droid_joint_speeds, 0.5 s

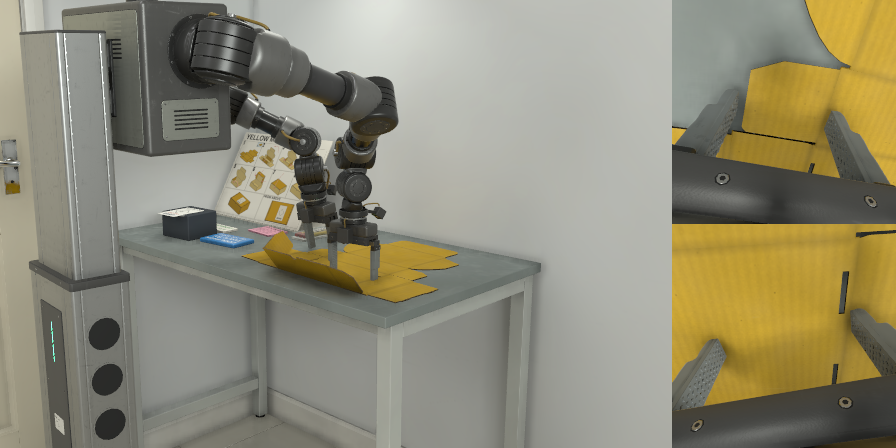R joints 75 1 -117 65 -59 -3 143, 532 -67 15, 0 0 -100, 23 -97 0, 110. L joints 72 13 -106 57 -56 -9 138, 620 161 22, 16 -4 -99, 5 -100 5, 76. Torso joints 825. Base. Camera -687 -1454 525, 63 75 -21, 77 -64 0

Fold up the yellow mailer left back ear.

[0.00, 0.00, 0.00, 0.00, 0.00, 0.00, 0.00, 0.00, -0.02, -0.04, 0.01, -0.03, 0.00, -0.01, 0.00, 0.31, 0.000, 0.000, 0.000, 0.000]
